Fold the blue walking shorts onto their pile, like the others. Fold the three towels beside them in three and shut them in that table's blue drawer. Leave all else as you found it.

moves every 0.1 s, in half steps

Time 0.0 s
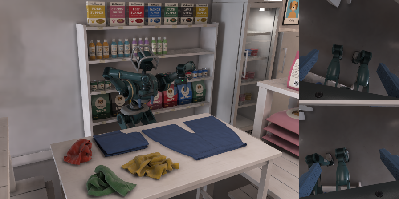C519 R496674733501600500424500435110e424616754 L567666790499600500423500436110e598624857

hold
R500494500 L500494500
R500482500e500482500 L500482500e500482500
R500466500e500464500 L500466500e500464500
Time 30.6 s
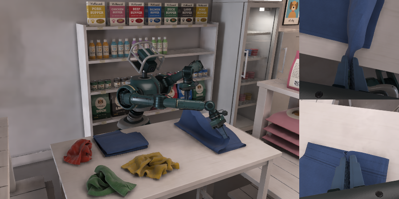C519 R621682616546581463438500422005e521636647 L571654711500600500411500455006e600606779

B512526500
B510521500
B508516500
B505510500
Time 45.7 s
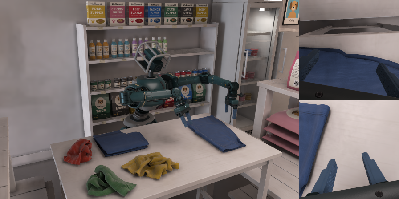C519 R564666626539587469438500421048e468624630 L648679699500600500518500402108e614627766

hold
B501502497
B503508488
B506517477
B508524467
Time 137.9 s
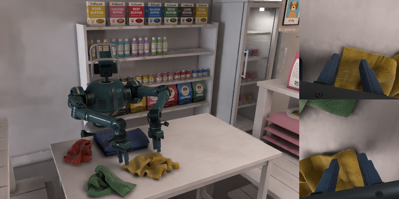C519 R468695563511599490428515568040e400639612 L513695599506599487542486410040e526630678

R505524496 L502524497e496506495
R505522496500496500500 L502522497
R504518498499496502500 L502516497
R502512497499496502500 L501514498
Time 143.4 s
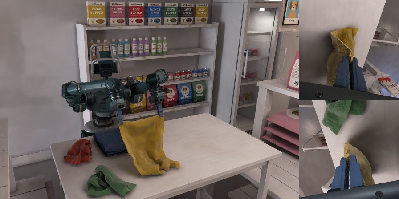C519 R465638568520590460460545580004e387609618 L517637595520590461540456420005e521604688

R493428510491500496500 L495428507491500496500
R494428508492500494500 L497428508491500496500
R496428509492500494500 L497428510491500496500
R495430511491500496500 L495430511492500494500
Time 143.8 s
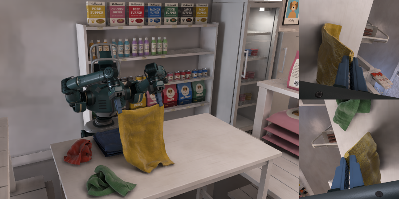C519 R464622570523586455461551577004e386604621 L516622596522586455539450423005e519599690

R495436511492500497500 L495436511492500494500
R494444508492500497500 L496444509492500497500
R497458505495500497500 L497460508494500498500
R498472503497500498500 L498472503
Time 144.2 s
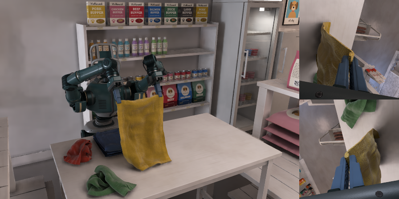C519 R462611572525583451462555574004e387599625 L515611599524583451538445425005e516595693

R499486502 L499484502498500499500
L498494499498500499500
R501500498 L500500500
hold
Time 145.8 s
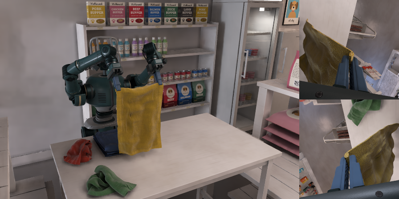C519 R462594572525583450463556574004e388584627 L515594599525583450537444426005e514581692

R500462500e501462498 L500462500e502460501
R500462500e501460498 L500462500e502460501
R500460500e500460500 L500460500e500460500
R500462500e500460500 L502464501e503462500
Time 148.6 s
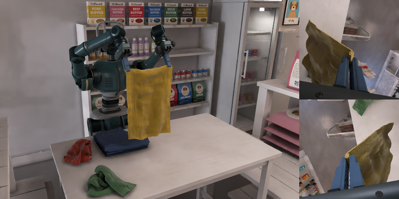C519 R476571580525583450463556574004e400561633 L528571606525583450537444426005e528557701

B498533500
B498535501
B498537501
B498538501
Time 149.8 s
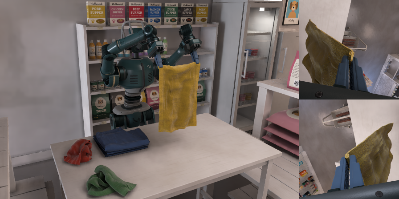C519 R518571604525583450462556574004e442561657 L570571630525583450538444426005e570557725

B498534501
B498531501
B498529500
B499526500
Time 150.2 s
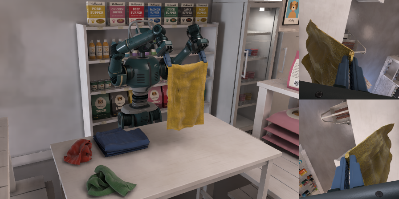C519 R530571611525583450462556574004e454561664 L582571637525583450538444426005e582557732

B499523500
B499519500
B499516500
B499512500
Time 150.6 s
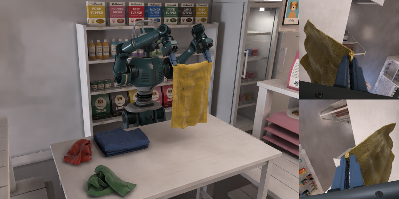C519 R537571615525583450462556574004e461561668 L589571642525583450538444426005e589557736

B500509500
hold
hold
hold
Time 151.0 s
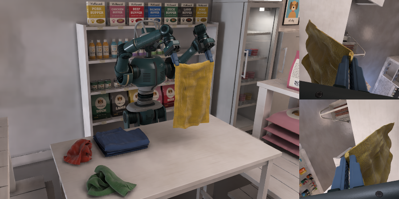C519 R539571616525583450462556574004e463561669 L592571643525583450538444426005e591557737

hold
hold
hold
hold
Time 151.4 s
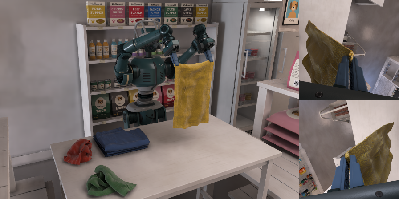C519 R539571616526583450462556574004e463561669 L591571643525583450538444426005e591557737

hold
hold
hold
hold
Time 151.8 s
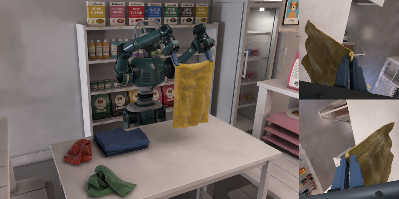C519 R539571616526583450462556574004e463561669 L591571643525583450538444426005e591557737

hold
hold
hold
hold
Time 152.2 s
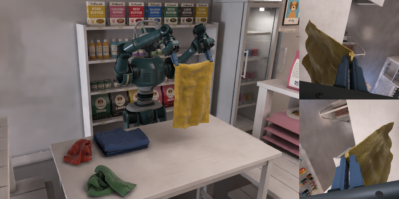C519 R539571616526583450462556574004e463561669 L591571643525583450538444426005e591557737

hold
hold
hold
B499503500
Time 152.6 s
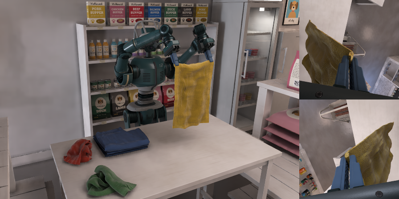C519 R539571616526583450462556574004e463561669 L591571643525583450538444426005e591557737

B498508500
B497513500
B496517500
B494521499
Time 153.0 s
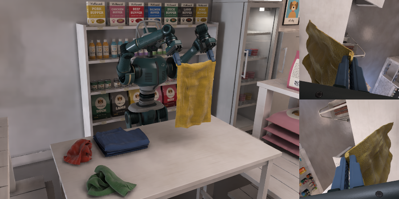C519 R543571620526583450462556574004e467561672 L596571646525583450538444426005e595557740

B493526499
B492530499
B492532499
B491534499
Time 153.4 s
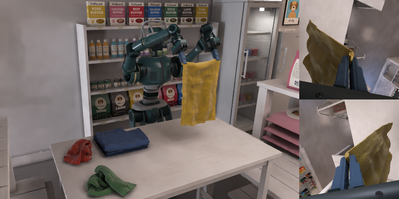C519 R553571628525583450463556574004e475561680 L605571655525583450537444426005e604557748

B490536499
B490538499
B490539499
B490539499
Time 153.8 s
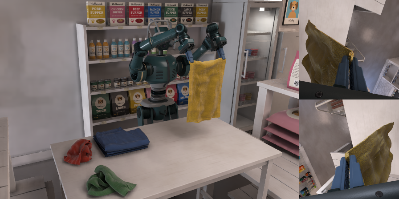C519 R565571639525583450463556574004e487561691 L617571666525583450537444426005e616557758

B490538499
B490537499
B491535500
B491533500
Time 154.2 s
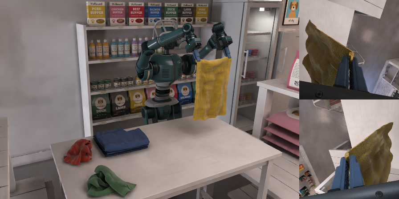C519 R576571650525583450463556574004e499561702 L629571676525583450537444426005e628557769

B492530499
B493526499
B494522499
B495518500
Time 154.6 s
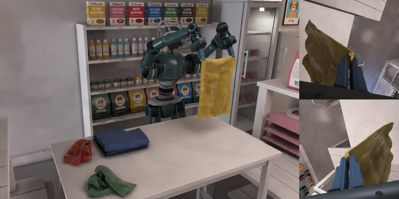C519 R584571657525583450463556574004e508561710 L637571683525583450537444426005e637557777

B497514500
B498509500
B499504500
hold
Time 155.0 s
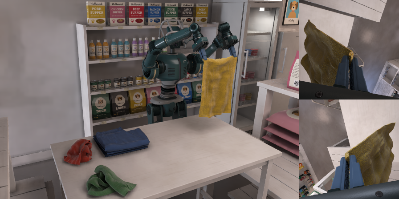C519 R587571659525583450463556574004e511561713 L640571685525583450537444426005e640557779

hold
hold
hold
hold
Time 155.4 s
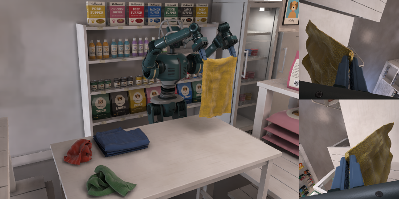C519 R587571659525583450463556574004e511561713 L639571685525583450537444426005e640557779

R500502500 L500502500
R500510500e500510500 L500510500e500510500
R500526500e500526500 L500526500e500526500
R500542500e498540499 L500542500e500540500
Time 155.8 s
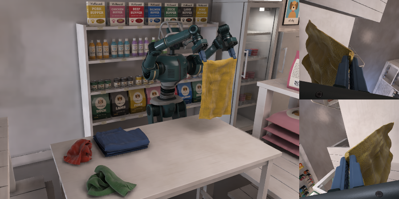C519 R587575659525583450463556574004e511563712 L639575685525583450537444426005e640559779

R500552500e497546498 L500552500e504546501
R500554500e495548497 L500554500e506548502
R500548500e498546499 L500548500e503546500
R498544499e500544500 L500544500e500544500
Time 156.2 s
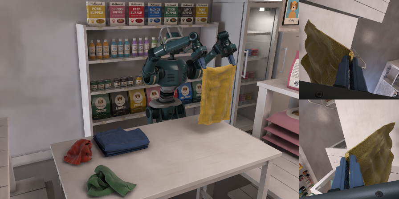C519 R587586659525583450463556574004e510573712 L639586685525583450537444426005e641569780

R500540500e502544501 L500540500e498542499
R500530500e507540505 L500530500e492540497
R500516500e507524505 L500514500e492524497
hold
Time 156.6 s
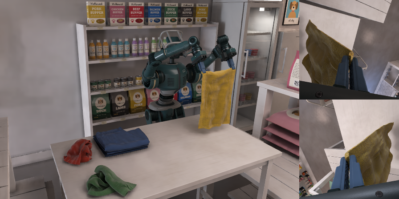C519 R587592659525583450463556574004e511581713 L639591685525583450537444426005e640577779

L499498502
hold
hold
hold
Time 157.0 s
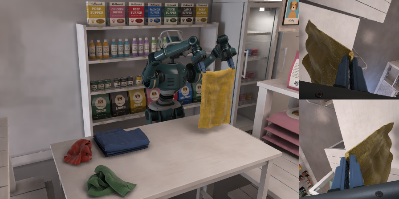C519 R587591659525583450463556574004e511581713 L639591685525583450537444426005e640577780

hold
hold
hold
R497500510 L497500510500500500500
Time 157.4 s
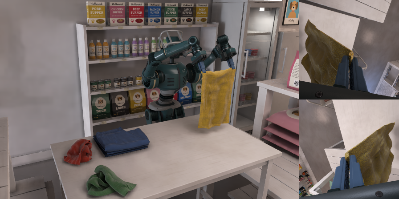C519 R587592659525583450463556574004e511581713 L639591685525583450537444426005e640577780

R494500523502500501500 L494500523502500501500
R489498539503500502500 L490498537503500502500
R486500551506500502500 L487500550505500503500
R483500562508500503500 L483502562507500505500
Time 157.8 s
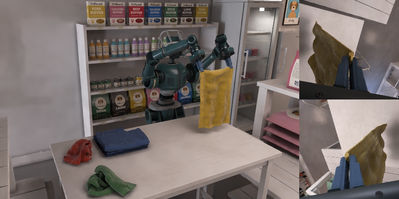C519 R584592668524585452462553576004e507579713 L637591694524585452538447424005e643576785

R481500568509500504500 L481500568508500503500
R479500571508500506500 L482500570509500504500
R477502570508500506500 L479500571508500506500
R477502570509500504500 L477502570508500506500
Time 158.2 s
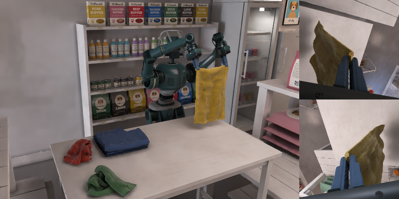C519 R580592682521588457461548578004e502577715 L633592709521588457539452422005e649574794

R476504569509500504500 L477502570509500504500
R474502567508500503500 L476502569509500504500e510492541
R474502567509500504500 L474504567508500506500e508492540
R471504568509500504500 L472504566508500506500
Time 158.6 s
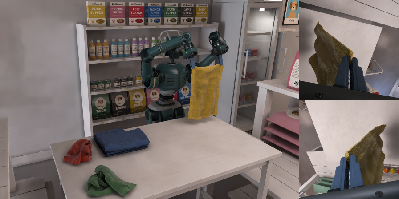C519 R575592697519591462459542581004e497575716 L628592723519591462540458419005e652573803

R471504568509500504500 L471502565509500504500
R468504566511500505500e479488512 L468502566509498504500
R465504566510500507500e480486515 L464502568511500505500
R462504574513500507500 L462506574513500507500
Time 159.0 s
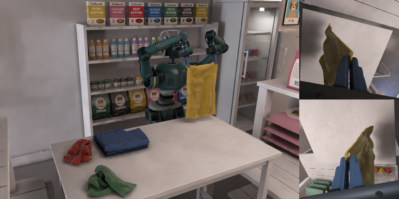C519 R569593711516593468458536583004e492573719 L622593738516593468542464416005e653572810

R460506580514500508500 L460508577514500508500
R457508580514502508500 L456508579514500508500e501496533
R457510580514500508500 L456510579514500508500e498496533
R461512575514500508500 L458512576514500508500e502498528
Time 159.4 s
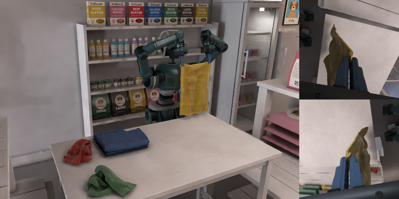C519 R560595728511597477457526586004e488572721 L613595755512597477543474414005e654572817

R465516566514500508500 L465514566514500508500e504502522
R475518549516500509500 L475518549516500509500e503502512
R482526532515500506500 L482524532514500508500
R491544516509500504500 L492544514508500506500
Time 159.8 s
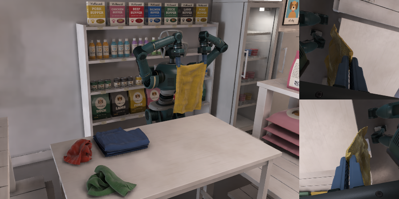C519 R555600737507599486456515588004e485572722 L609600764507599486544485412005e655572820

R498562503 L498562503
R506556492e493514485 L504558491
R512542479e498512489 L511542478500500500500
R521526456498500499500 L523526457498500499500
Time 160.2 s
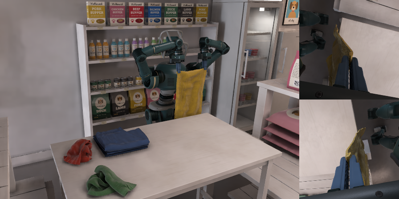C519 R557610735507599487456515588004e484575719 L610610761507599487544485412005e659576819

R533518437497500498500 L534518438497500498500e504508473
R539516425 L539516425497500498500e502504467
R540518423497500498500 L540520423e502506462
R536524432 L536524432498500499500e504510463
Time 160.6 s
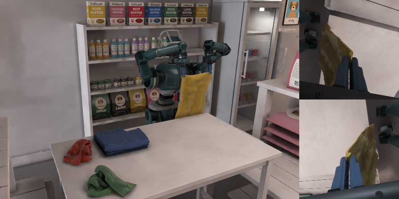C519 R565614719508599485456517588004e488579714 L618614746507599485544484412005e659577812

R531532443 L532532442498500499500e505514469
R526540450 L529540449
R525546451 L526546453
R526550453 L525552454
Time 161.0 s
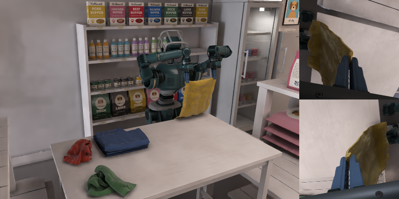C519 R570623708508598485456517588004e492584710 L623623735508599485544483412005e660581805

R525554454 L525554454
R523554455 L525554454
R524552453 L524552453
R524550453 L524552453e499516470
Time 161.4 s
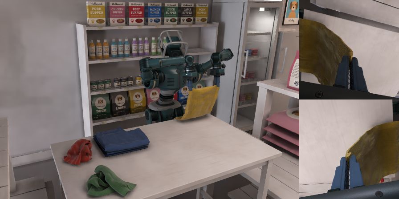C519 R575634698508599485456517588004e495590705 L628634725507599485544483412005e662586799

R525550454e521520488 L525550454
R525548454 L525548454
R525548451 L526548453
R525548451 L525548451
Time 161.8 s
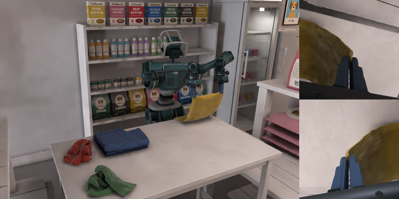C519 R580644688508599485456517588004e500594703 L633644715507599485544483412005e662590792

R525548451 L525548451
R525548451 L524548453
R524548453 L525550454500502497500
R524550453 L525550454
